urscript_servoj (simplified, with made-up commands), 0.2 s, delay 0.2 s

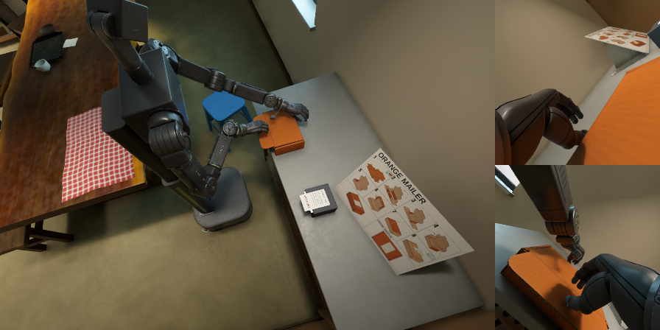R joints -2 14 -54 105 -54 -59 71, 423 -7 99, 50 1 -86, 86 2 50, 20, tips 13 22 105, 18 56 105, 3 55 105, -11 56 102, -23 58 92. L joints 36 8 -52 50 77 -4 -44, 642 -10 72, 44 -30 -85, -69 49 -53, 19, tips 12 -24 104, 17 -56 105, 3 -56 105, -11 -56 102, -24 -58 92. Torso joints 901. Base. Camera 284 -682 1119, 0 45 -89, 95 -28 -14
right: servoj([-0.0269, 0.2389, -0.9411, 1.8331, -0.9472, -1.0246, 1.2424])
right: rq_move(190)
right: set_thumb([0.013, 0.022, 0.105])
right: set_index([0.018, 0.056, 0.105])
right: set_middle([0.003, 0.055, 0.105])
right: set_ring([-0.011, 0.056, 0.102])
right: set_little([-0.023, 0.058, 0.092])
left: servoj([0.6310, 0.1398, -0.9073, 0.8674, 1.3425, -0.0698, -0.7691])
left: rq_move(194)
left: set_thumb([0.012, -0.024, 0.104])
left: set_index([0.017, -0.056, 0.105])
left: set_middle([0.003, -0.056, 0.105])
left: set_ring([-0.011, -0.056, 0.102])
left: set_little([-0.024, -0.058, 0.092])
set_torso([0.901])
set_base([0.000, 0.000, 0.0000])

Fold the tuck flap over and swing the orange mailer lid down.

right: servoj([-0.0582, 0.2393, -0.9831, 1.7382, -1.0947, -0.9937, 1.4062])
right: rq_move(193)
right: set_thumb([0.013, 0.023, 0.105])
left: servoj([0.6301, 0.1407, -0.9083, 0.8687, 1.3442, -0.0675, -0.7699])
left: rq_move(185)
left: set_thumb([0.013, -0.021, 0.104])
set_base([0.000, 0.000, -0.0001])
